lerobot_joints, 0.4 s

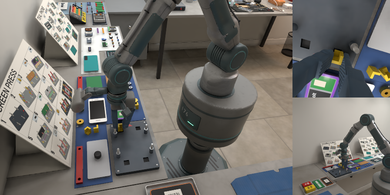R joints -1 31 112 -1 36 108, 533 7 33, 1 -1 -100, 96 -29 1, 17. Torso joints 106. Base. Camera 754 540 657, -41 -65 -64, -87 49 6
{"j1.pos": -1.0, "j2.pos": 30.7, "j3.pos": 112.3, "j4.pos": -0.8, "j5.pos": 36.3, "j6.pos": 108.4, "grip.pos": 19, "t1.pos": 106.3, "forward.pos": 0.0, "left.pos": 0.0, "turn_left.pos": 0.0}

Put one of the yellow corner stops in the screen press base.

{"j1.pos": -1.1, "j2.pos": 30.5, "j3.pos": 112.8, "j4.pos": -0.8, "j5.pos": 35.6, "j6.pos": 108.5, "grip.pos": 13, "t1.pos": 106.3, "forward.pos": 0.0, "left.pos": 0.2, "turn_left.pos": 0.0}
